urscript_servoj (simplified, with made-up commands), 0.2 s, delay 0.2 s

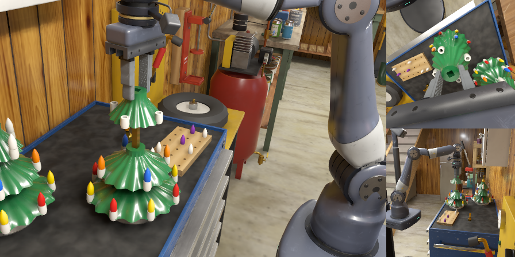R joints -31 28 51 0 102 31, 470 246 271, 0 -1 -100, 1 100 -1, 36. Torso joints 524. Base. Camera 89 762 529, 40 -79 -46, -87 -49 9
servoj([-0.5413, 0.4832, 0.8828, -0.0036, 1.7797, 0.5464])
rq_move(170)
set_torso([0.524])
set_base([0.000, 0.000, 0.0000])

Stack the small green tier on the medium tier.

servoj([-0.5408, 0.4794, 0.9187, -0.0034, 1.7477, 0.5464])
rq_move(193)
